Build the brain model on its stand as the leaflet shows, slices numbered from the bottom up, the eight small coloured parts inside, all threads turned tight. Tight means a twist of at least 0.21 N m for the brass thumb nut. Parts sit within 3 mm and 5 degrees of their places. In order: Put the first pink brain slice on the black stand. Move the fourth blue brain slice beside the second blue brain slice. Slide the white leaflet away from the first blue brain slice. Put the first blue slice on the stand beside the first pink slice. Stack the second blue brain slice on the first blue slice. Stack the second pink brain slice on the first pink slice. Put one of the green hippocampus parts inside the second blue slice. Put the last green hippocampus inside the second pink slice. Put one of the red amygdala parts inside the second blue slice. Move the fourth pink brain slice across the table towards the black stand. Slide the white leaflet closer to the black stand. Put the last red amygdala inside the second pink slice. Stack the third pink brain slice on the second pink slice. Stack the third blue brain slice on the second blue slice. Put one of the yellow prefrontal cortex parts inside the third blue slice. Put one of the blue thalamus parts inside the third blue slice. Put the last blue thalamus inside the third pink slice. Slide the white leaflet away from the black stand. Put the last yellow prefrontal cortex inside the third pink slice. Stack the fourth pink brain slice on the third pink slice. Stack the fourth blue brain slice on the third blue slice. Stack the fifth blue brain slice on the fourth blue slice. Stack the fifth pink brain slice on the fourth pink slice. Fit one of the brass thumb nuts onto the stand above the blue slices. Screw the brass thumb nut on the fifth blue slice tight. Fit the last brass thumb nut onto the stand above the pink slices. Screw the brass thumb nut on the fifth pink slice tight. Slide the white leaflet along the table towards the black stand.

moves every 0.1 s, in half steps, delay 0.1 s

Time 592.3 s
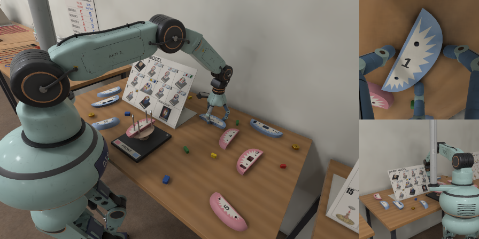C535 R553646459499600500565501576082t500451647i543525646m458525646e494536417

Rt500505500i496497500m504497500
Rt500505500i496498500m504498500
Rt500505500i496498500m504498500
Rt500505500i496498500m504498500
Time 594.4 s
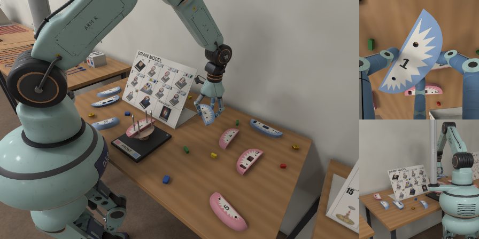C535 R536613422500600501600500508053t500458647i527518645m475517645e479491393

R434458427499560501500
R432460429499558501500i496483496m501486497
R431462427499558501500
R432466429500556503500
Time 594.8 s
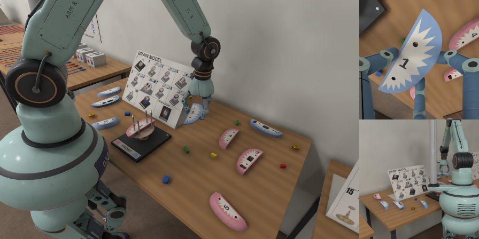C535 R524605408500600500595500470054t500457647i527517645m475516645e470480386

R440474435500548503500
R450484445497540503500
R464498460497528503500
R476510473499516501500
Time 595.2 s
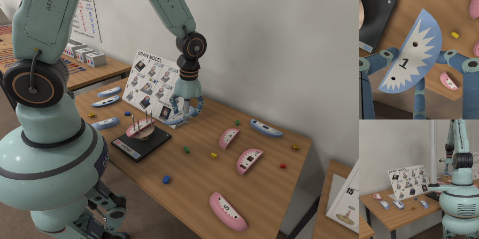C535 R511601395500600500580500440054t500457647i527517645m475516645e459472378

R488510484
hold
hold
hold
B497502500
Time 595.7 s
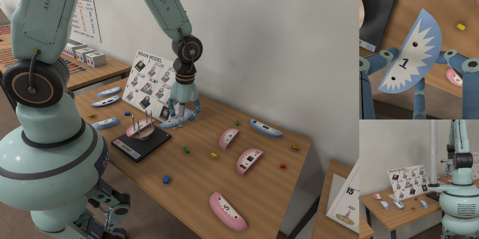C535 R509602392499600500577501436054t500457647i527517645m475516645e458471377

B490508500
B481515500
B472523500
B465528500
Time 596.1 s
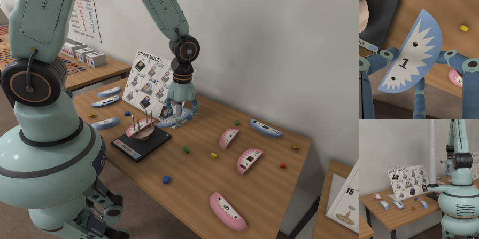C535 R505602394499600500577501436054t500457647i527517645m475516645e453471380

Ri496484497m500486498 B461531500
B461532500
B464529500
B469525500
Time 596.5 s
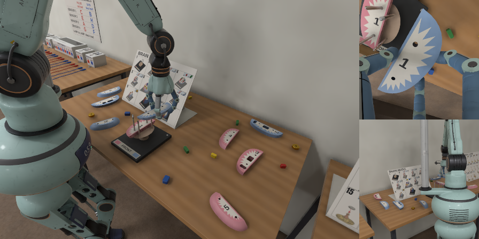C535 R487602405499600500577501436054t500457647i527517645m474516645e436471390

B477518500
B487511499
hold
hold
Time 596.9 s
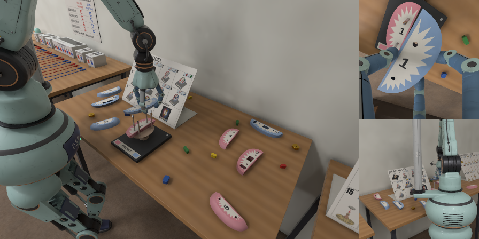C535 R475602413500600500577500436054t500457647i527517645m474516645e424471397

hold
hold
hold
hold
